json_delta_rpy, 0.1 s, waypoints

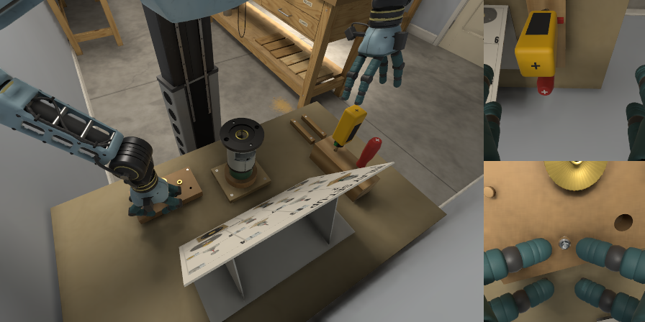R 279 -370 841, 0 0 -100, 50 87 0, 16, tips 19 -16 109, 19 16 109, -19 16 109, -19 -16 109. L 486 150 1095, 31 -6 -95, 19 98 0, 112, tips 19 66 131, 19 -66 131, -19 -66 131, -19 66 131. Base. Camera 631 -408 1442, -43 42 -80, 67 74 2

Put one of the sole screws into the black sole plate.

{"right": {"position": {"x": 0.0, "y": -0.1, "z": 0.0}, "grip": 0.09, "thumb": {"thumb_x": 0.0, "thumb_y": 5.0, "thumb_z": 0.0}, "index": {"index_x": 0.0, "index_y": -5.0, "index_z": 0.0}, "middle": {"middle_x": 0.0, "middle_y": -5.0, "middle_z": 0.0}, "ring": {"ring_x": 0.0, "ring_y": 5.0, "ring_z": 0.0}}, "left": {"position": {"x": 0.0, "y": 0.3, "z": -0.1}, "rotation": {"roll": 0.1, "pitch": 0.3, "yaw": -0.1}, "middle": {"middle_x": 0.0, "middle_y": 0.1, "middle_z": 0.1}, "ring": {"ring_x": 0.0, "ring_y": 0.3, "ring_z": 0.0}}, "base": {"forward": -0.2, "left": -0.2, "turn_left": 0.0}}
